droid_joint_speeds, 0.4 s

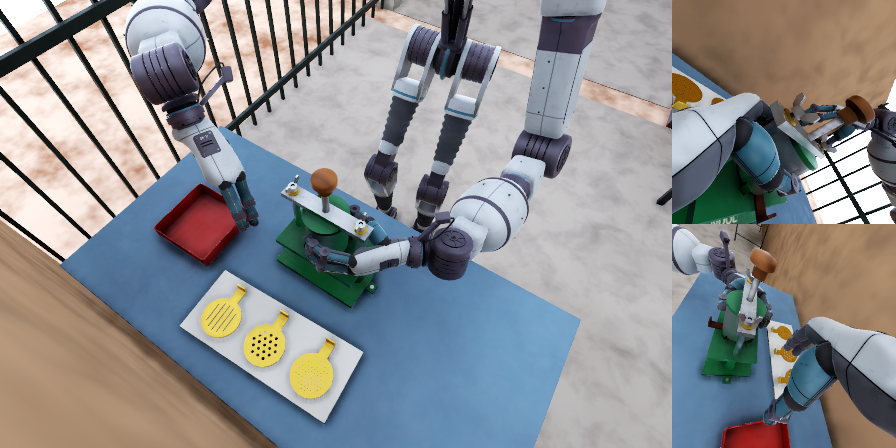R joints 68 55 -48 111 78 -66 -15, 660 -198 229, 0 -1 -100, 52 85 -1, 112, tips 21 -8 153, 30 125 155, 6 124 154. L joints 24 16 -13 103 96 -51 16, 609 -14 178, -21 -98 -1, -98 21 1, 86, tips 21 -2 153, 30 -109 154, 6 -109 154. Torso joints 495. Base. Camera 973 209 871, -46 -26 -85, -47 88 -1

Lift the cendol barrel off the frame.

[0.00, 0.00, 0.00, 0.00, 0.00, 0.00, 0.00, 0.30, 0.000, -0.012, -0.001, -0.021, 0.012, -0.005, 0.005, -0.166, -0.139, 0.00, 0.00, 0.00, 0.00, 0.00, 0.00, 0.00, 0.40, 0.000, -0.007, 0.002, 0.000, 0.008, 0.002, 0.000, -0.008, 0.000, 0.000, 0.000, 0.000, 0.000]
